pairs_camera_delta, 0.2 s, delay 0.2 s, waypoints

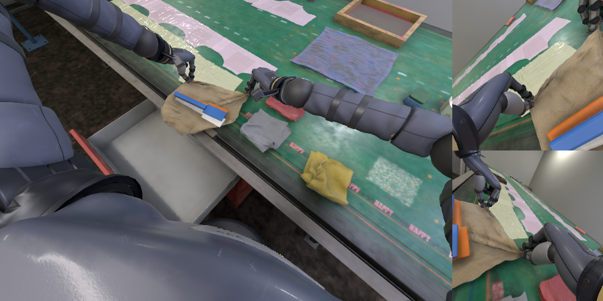R 82 -208 647, -31 17 94, -24 -97 9, 0, tips 13 39 125, 25 48 125, 2 46 125, -10 43 56, -22 42 51. L -137 -270 688, 3 43 90, -60 73 -33, 0, tips 15 -39 125, 22 -51 126, 8 -50 126, -10 -40 61, -21 -40 55. Base. Head 22 62. Camera 1348, 0 -47 -88

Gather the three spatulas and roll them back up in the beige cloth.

R: position x=+0 y=+1 z=+0 thumb thumb_x=+3 thumb_y=+20 thumb_z=-7 index index_x=-4 index_y=-9 index_z=-4 middle middle_x=+2 middle_y=-8 middle_z=-4 ring ring_x=+0 ring_y=+0 ring_z=+0 little little_x=+0 little_y=+0 little_z=+0 | L: position x=+0 y=-3 z=-3 rotation rx=+0.0 ry=+0.3 rz=-0.5 thumb thumb_x=+3 thumb_y=-22 thumb_z=-9 index index_x=-3 index_y=+13 index_z=-5 middle middle_x=-3 middle_y=+11 middle_z=-6 ring ring_x=+0 ring_y=-1 ring_z=-3 little little_x=+0 little_y=+0 little_z=-2 | base forward=+0 left=+0 turn_left=+0.0 | head pan=+0.7 tilt=+0.0
